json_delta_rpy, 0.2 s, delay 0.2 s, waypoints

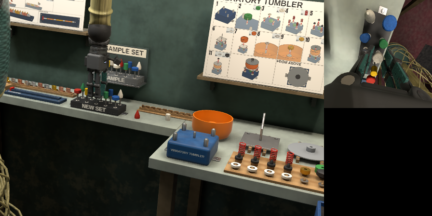R 515 34 74, -1 0 -100, -74 -68 1, 31. Camera -31 -1448 520, 47 83 -30, 88 -47 8

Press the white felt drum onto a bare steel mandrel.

{"arm": {"position": {"x": -0.9, "y": 0.8, "z": 13.8}}}
